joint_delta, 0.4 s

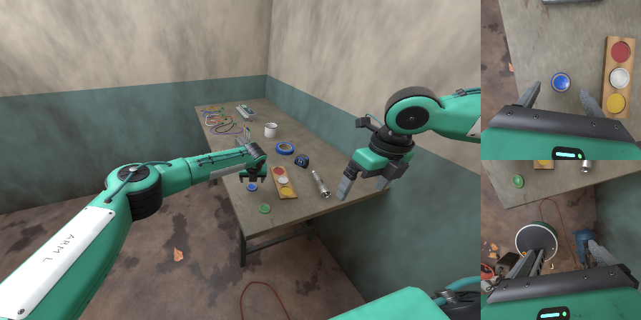R joints 15 111 -2 134 114 -86 40, 350 -402 1113, 0 0 -100, 0 -100 0, 110. L joints 84 -16 -103 52 75 -64 57, 679 -231 886, 35 -12 -93, -28 -96 2, 81. Torso joints 640. Camera 138 -28 1444, 76 -21 -61, -27 -96 0

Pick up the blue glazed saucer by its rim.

R501500499500500500500500 L491499491500479523498500
